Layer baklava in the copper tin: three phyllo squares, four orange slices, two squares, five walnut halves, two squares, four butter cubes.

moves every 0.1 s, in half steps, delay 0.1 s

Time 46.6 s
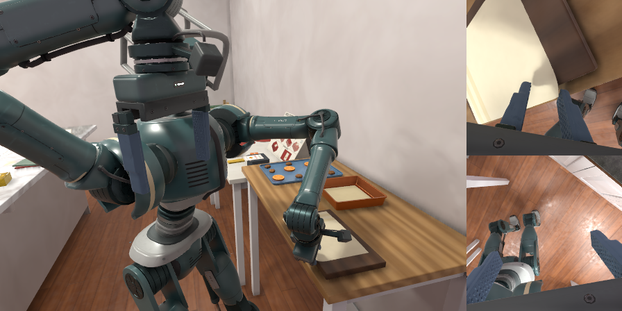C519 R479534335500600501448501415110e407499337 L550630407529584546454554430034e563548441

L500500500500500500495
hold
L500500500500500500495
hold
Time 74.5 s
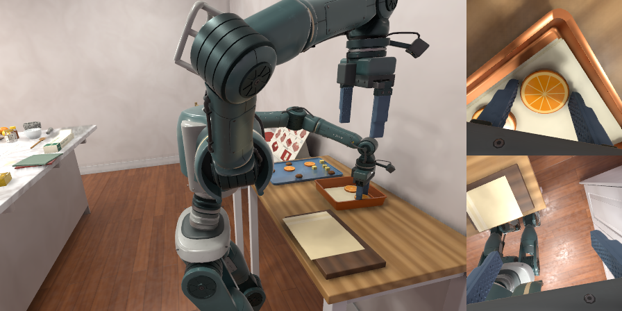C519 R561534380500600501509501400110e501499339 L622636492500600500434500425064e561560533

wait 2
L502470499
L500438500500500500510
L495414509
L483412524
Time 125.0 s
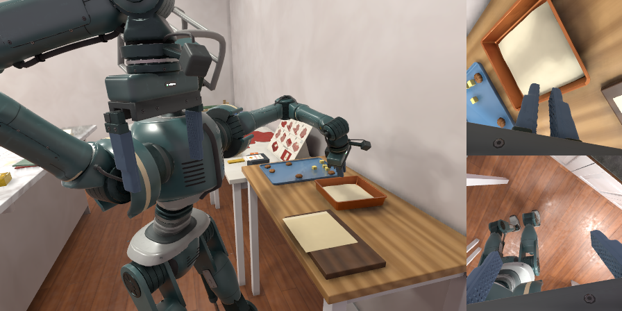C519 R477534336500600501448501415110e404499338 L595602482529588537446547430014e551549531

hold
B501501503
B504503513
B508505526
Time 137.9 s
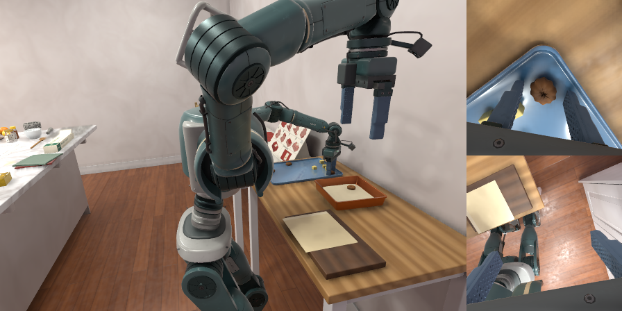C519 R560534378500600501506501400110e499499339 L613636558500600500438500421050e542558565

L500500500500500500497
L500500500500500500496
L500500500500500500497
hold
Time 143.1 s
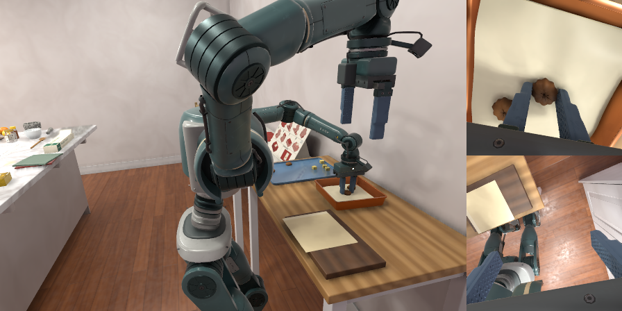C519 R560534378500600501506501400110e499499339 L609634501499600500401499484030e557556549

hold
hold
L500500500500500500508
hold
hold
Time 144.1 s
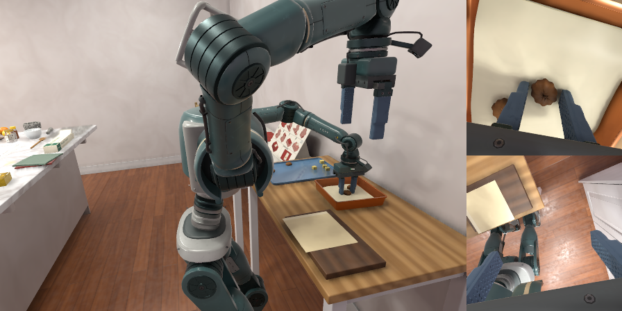C519 R560534378500600501506501400110e499499339 L609633501499600500401499484038e557556549

L494420515
L485422532
L473450562
L460484588
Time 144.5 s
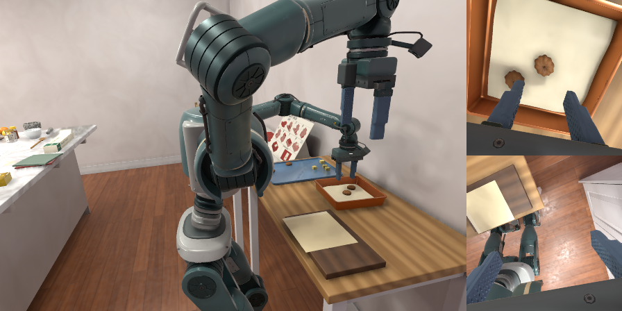C519 R560534378500600501506501400110e499499339 L607617506500600500401500484050e553549553

L455504602
L455508602
L454508600e423500558
L454508600
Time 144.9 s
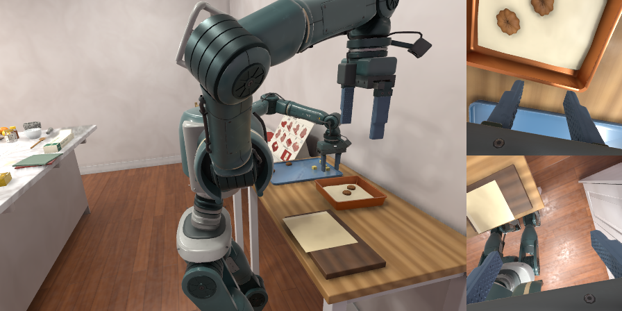C519 R560534378500600501506501400110e499499339 L598618527500600500401500484050e539549567

L454506600
L454508600
L454508600
L454506600
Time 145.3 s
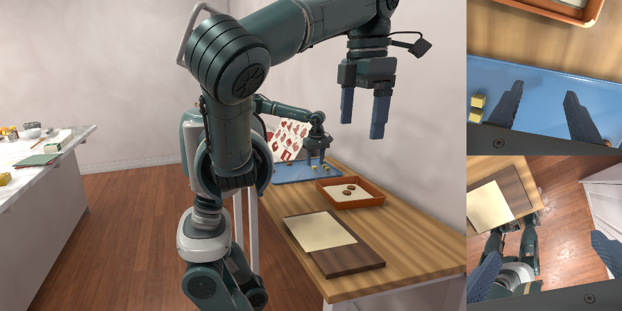C519 R560534378500600501506501400110e499499339 L588619548500600500401500484050e522551577

L455506602
L455508602
L454508600
L456506599
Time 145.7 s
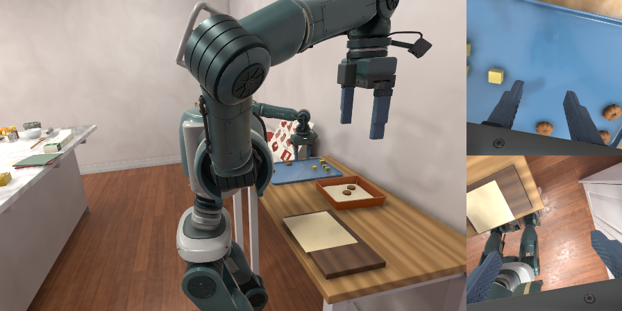C519 R560534378500600501506501400110e499499339 L578621570500600500401500484050e506554582

L458512595
L460520588
L468532569
L479536545
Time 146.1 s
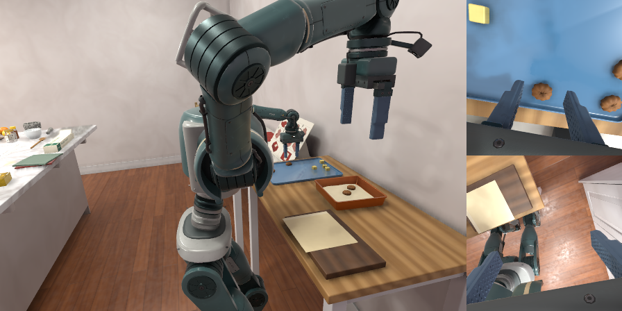C519 R560534378500600501506501400110e499499339 L569624589500600500401500484050e496556583

L490526520
hold
hold
L500500500
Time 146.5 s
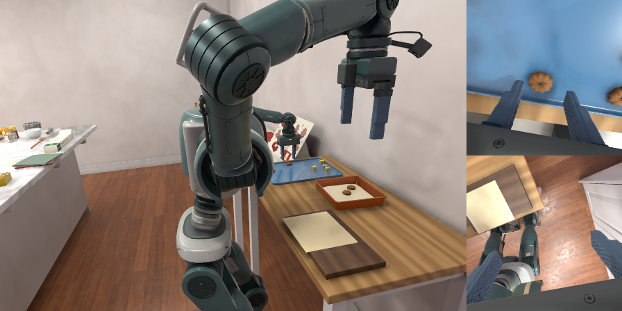C519 R560534378500600501506501400110e499499339 L567628593500600500401500484050e495557583

L501502502
L502516503
L505532503
L502538503
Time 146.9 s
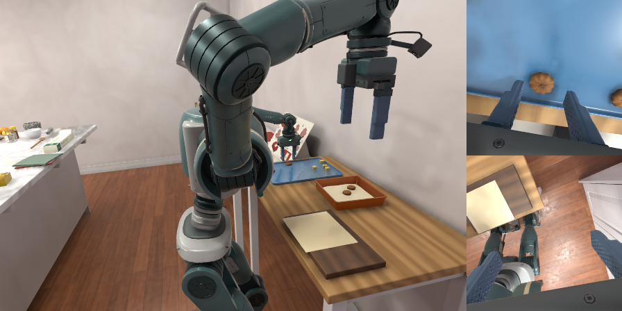C519 R560534378500600501506501400110e499499339 L568631594500600500401500484050e495557583

L501534502
L500520500
hold
hold
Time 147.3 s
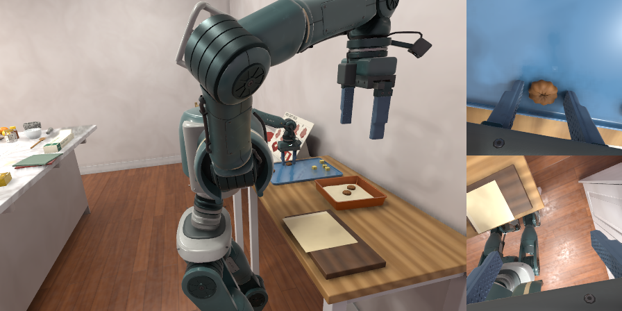C519 R560534378500600501506501400110e499499339 L568637594500600500401500484050e498557583

L500500500500500500497
L500500500500500500496
hold
L500500500500500500497
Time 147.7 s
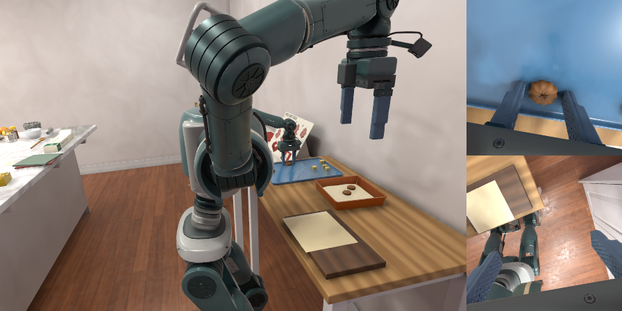C519 R560534378500600501506501400110e499499339 L568637594500600500401500484046e498557583

hold
L500500500500500500497
hold
L500500500500500500497
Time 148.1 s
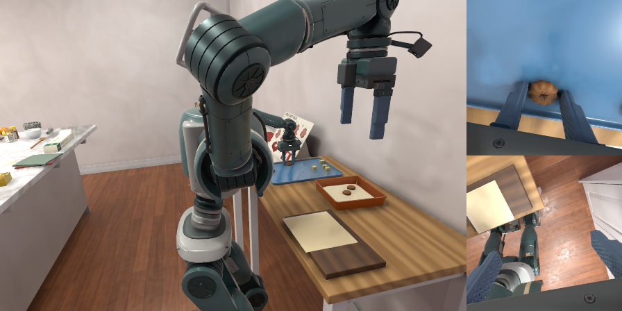C519 R560534378500600501506501400110e499499339 L568637594500600500401500484040e498557583

hold
L500500500500500500497
hold
L500500500500500500497
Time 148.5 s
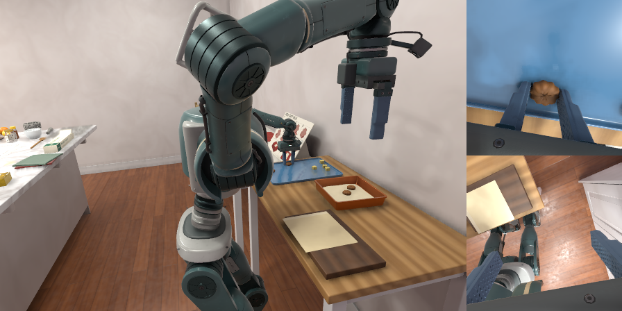C519 R560534378500600501506501400110e499499339 L568637594500600500401500484034e498557583

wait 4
L500468500
L502438499
L505420491
L511422481
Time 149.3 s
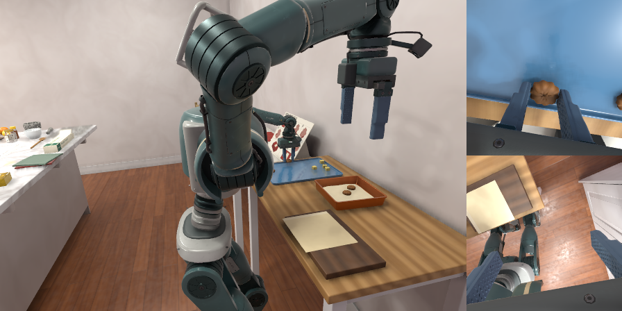C519 R560534378500600501506501400110e499499339 L568630594500600500401500484034e496557583

L524440453
L540464425
Re500500500 L548484409e548484496
L548496403
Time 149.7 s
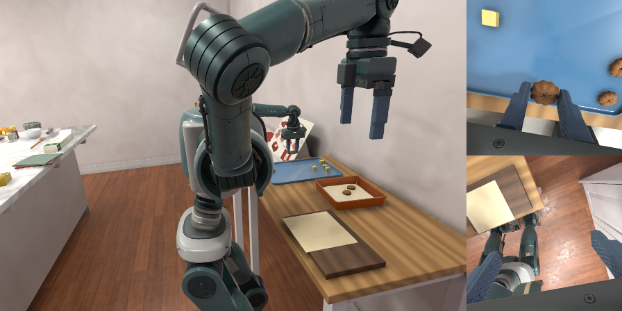C519 R560534378500600501506501400110e499499339 L573617585500600500401500484034e498556583

L550498402
L548500403
L551500404
L550500402
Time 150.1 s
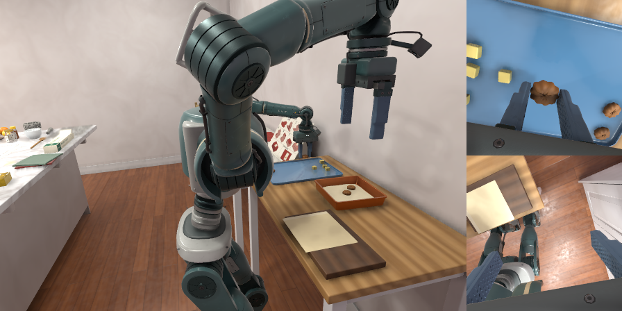C519 R560534378500600501506501400110e499499339 L584616564500600501401500484034e511552581

L550500402e573484470
L548498403
L550498405
L548500403
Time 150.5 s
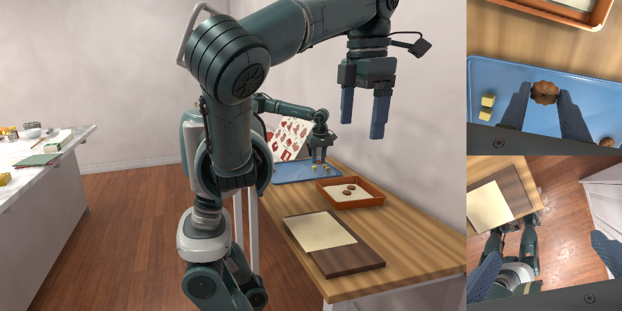C519 R560534378500600501506501400110e499499339 L594616543500600501401500484034e527549575

L548500403
L550498405
L550498405e569492435
L550500402499500498500e565496431
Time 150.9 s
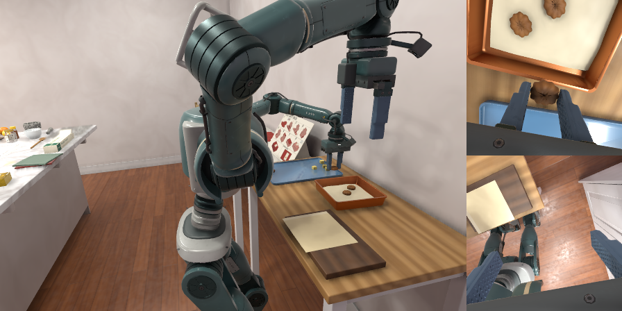C519 R560534378500600501506501400110e499499339 L605616522499600501401499484034e543549563

L550498402e563496422
L547500407e555504424
L541498419e545504428
L532500437
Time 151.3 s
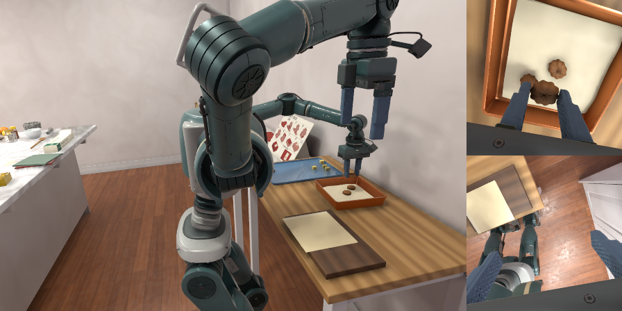C519 R560534378500600501506501400110e499499339 L615616502500600500401500484034e557548547

L518500465
hold
hold
L500500500
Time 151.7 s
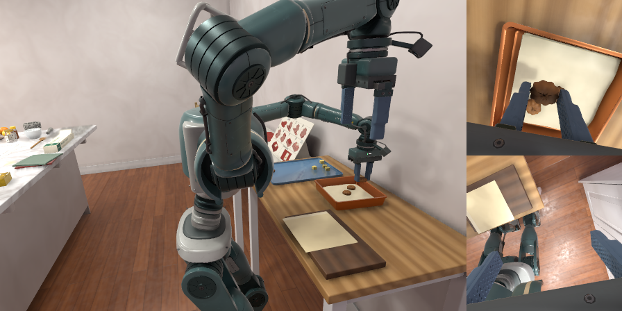C519 R560534378500600501506501400110e499499339 L620616493500600500401500484034e562549539

L500504500
L500526500
L500548500
L500562500
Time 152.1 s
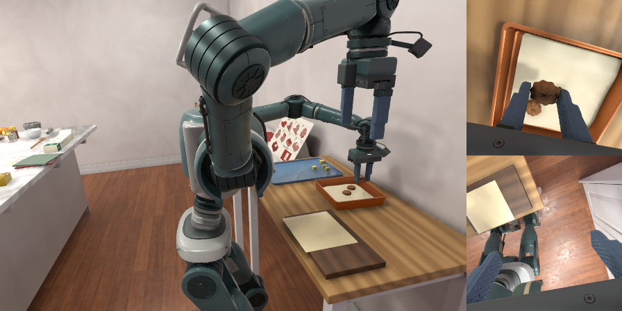C519 R560534378500600501506501400110e499499339 L620618493500600500401500484034e562550539

L500562500
L500552500
L500540500
L500522500
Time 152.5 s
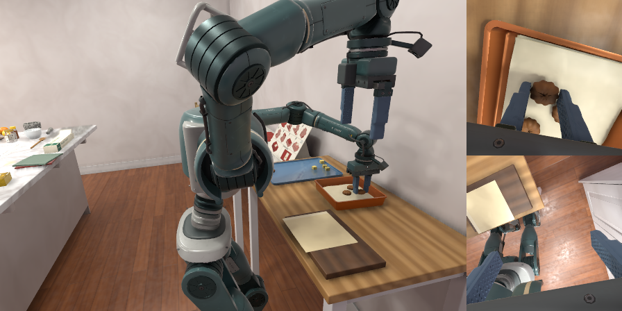C519 R560534378500600501506501400110e499499339 L620630493500600500401500484034e563556538

L498508501
hold
hold
L501500502500500500508
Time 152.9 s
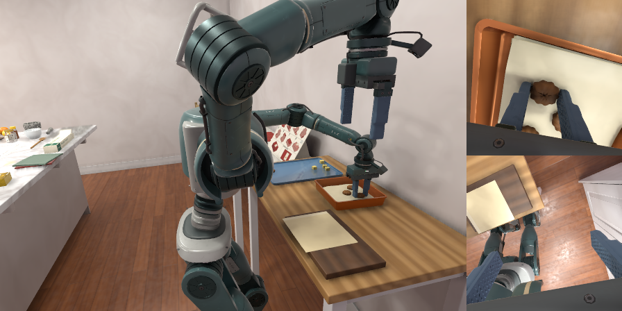C519 R560534378500600501506501400110e499499339 L620633493500600500401500484034e563558537

hold
hold
hold
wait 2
L500472500
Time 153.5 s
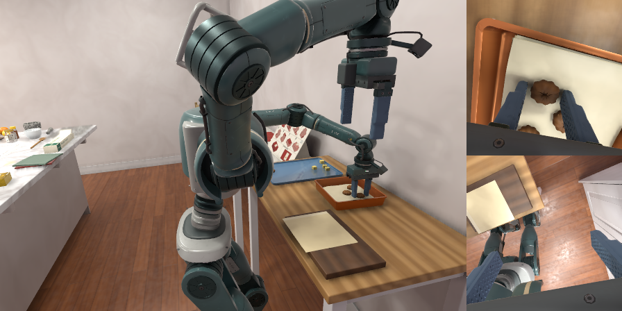C519 R560534378500600501506501400110e499499339 L620633493500600500401500484042e563558537

L498442501500500500508
L489422511
L476422524
L453450547
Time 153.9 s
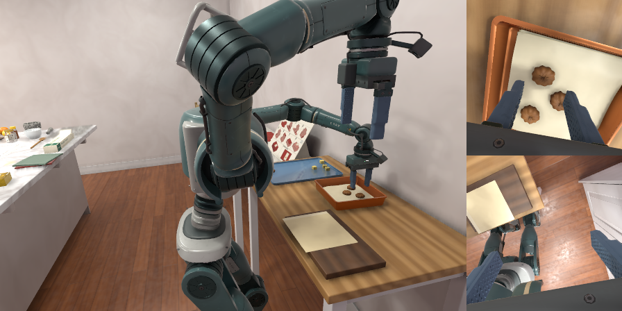C519 R560534378500600501506501400110e499499339 L618621495500600500401500484050e561553540

L435484566
L425502577
L425506579e431492580
L425506577
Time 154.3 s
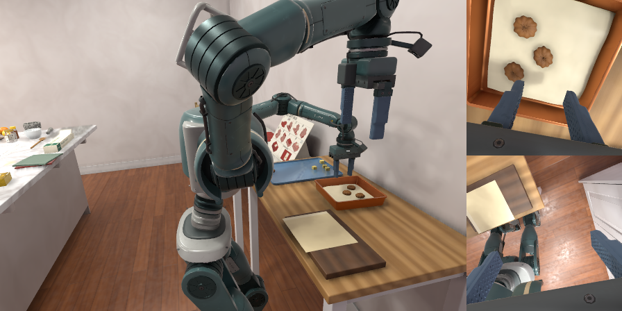C519 R560534378500600501506501400110e499499339 L604617509500600500401500484050e551549556

L425506577
L424508578
L424506578
L425506577
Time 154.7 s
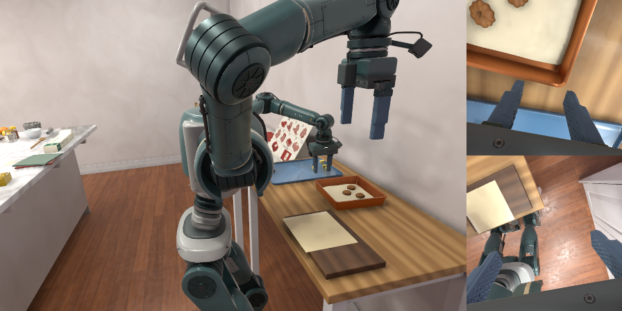C519 R560534378500600501506501400110e499499339 L588618525501600500401501484050e533549571

L427506578
L427506578
L425506577
L425506577
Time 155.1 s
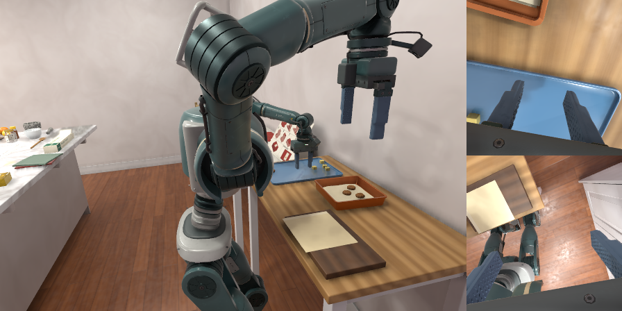C519 R560534378500600501506501400110e499499339 L572620542501600500401501484050e512552581

L425506577
L425506577
L427508578e397528492
L429512574e408528486
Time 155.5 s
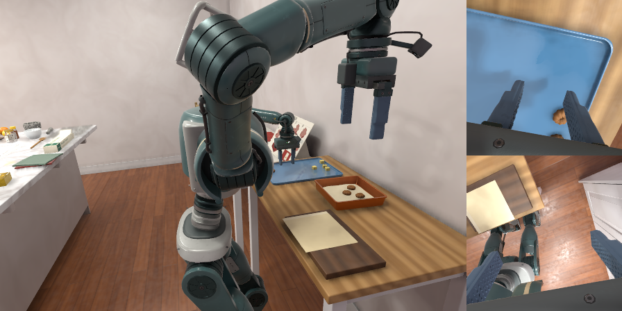C519 R560534378500600501506501400110e499499339 L556621559501600500401501484050e488557583

L435520566e415524483
L450530552
L466538534
L484526518501500502500
